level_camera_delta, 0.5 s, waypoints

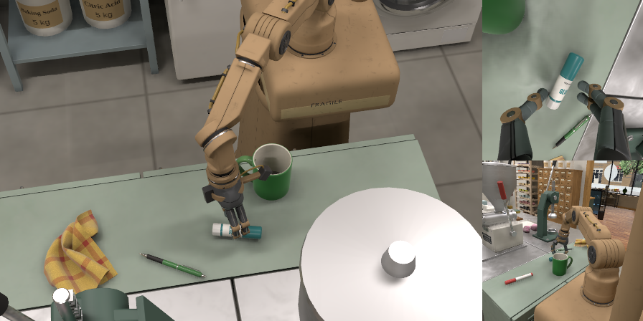R -28 1254 763, 12 98 -15, 40 -19 -90, 41, tips 0 -28 122, 10 28 123, -10 27 123. Camera 1295, -1 81 59, 100 1 0

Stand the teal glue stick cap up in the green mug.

R511488500501436526500t500501500i500500500m500500500
